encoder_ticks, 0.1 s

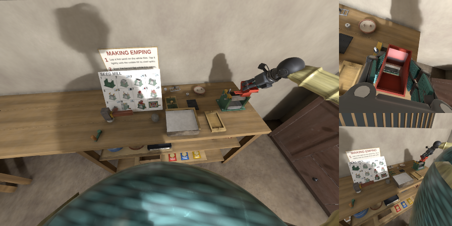R joints 97 72 86 109 78 61 27, 796 -409 229, 54 14 -83, 25 -97 0, 60. Torso joints 631. Camera 126 10 675, 63 10 -77, 15 -99 0
3156,2862,3026,3290,2939,2742,2351,60,631

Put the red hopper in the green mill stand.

3158,2845,3024,3272,2940,2741,2351,50,631
